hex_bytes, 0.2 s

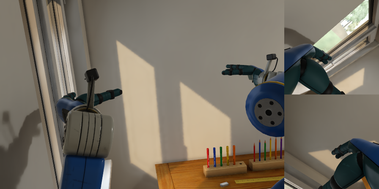R 285 271 1192, -93 -8 35, 35 7 93, 96, tips 15 -12 123, 21 106 124, 4 106 125. L -125 190 706, 39 -1 92, 91 -13 -39, 96, tips 15 12 123, 21 -106 124, 4 -106 125. Base. Camera 1711, -3 27 96, 100 9 0

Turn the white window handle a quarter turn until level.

7FD7F68098008008000008008008008008008008008008007FE7FA7F78008008000008008008008008008008008008008007E482F
